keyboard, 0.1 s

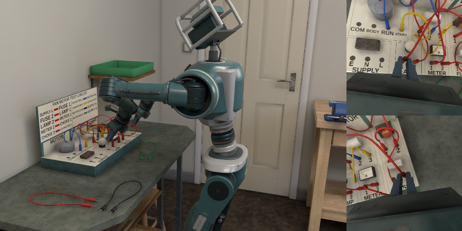R -211 587 1924, -51 83 23, 42 0 91, 11. L -301 584 1674, -52 81 27, 46 0 89, 11. Base. Camera 701, 0 27 96, 100 -1 0

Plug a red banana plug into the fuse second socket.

R> x11 L> f1 x11
